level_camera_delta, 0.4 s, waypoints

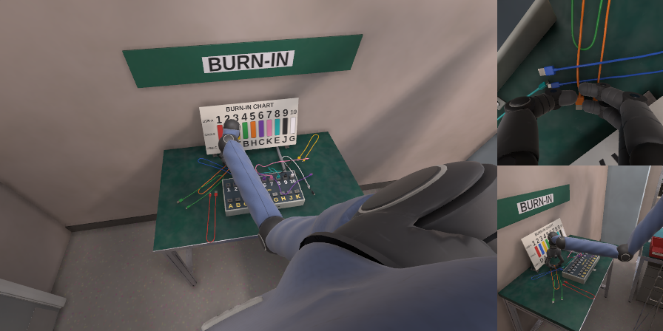R -91 934 772, -6 100 -1, -78 -4 63, 4, tips 0 -16 158, 15 7 160, -15 14 160. Base. Head -35 50. Camera 952, 0 77 64, 100 0 0

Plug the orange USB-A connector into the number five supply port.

R500486500500500500496t500504499i500497498m500496499 B500500500 E501500
